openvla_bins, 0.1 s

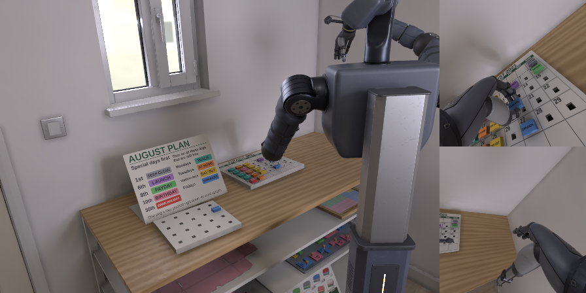R 560 -411 1531, 6 94 34, 6 -34 94, 96, tips 15 -12 123, 21 106 124, 4 106 125, -13 107 122, -28 104 102. L 276 56 1772, 2 92 39, 58 31 -75, 17, tips 15 -31 124, 24 -63 125, 7 -63 125, -10 -43 56, -22 -42 51. Base. Camera 745, -6 -94 -34

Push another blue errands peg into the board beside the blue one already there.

128 128 128 128 128 128 255 128 128 128 128 128 128 128 128 128 128 128 128 128 128 128 128 128 128 128 128 128 6 128 128 128 128 128 128 128 128 128 128 128 128 128 128 128 128 128 128
